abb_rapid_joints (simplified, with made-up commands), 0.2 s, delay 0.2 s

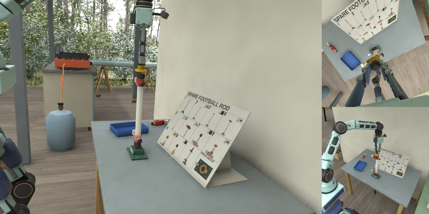R joints -11 41 -44 72 28 77 -17, 592 -142 412, 1 0 -100, -25 -97 0, 30. Torso joints 408. Base. Camera 312 -1081 453, 36 90 -23, 93 -35 7
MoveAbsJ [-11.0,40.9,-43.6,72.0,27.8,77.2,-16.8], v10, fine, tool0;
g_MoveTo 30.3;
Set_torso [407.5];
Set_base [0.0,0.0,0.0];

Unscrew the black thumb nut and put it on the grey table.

MoveAbsJ [-6.5,38.5,-34.6,72.2,21.3,75.4,-61.2], v200, fine, tool0;
g_MoveTo 19.2;
Set_torso [408.4];
Set_base [0.1,0.2,0.0];
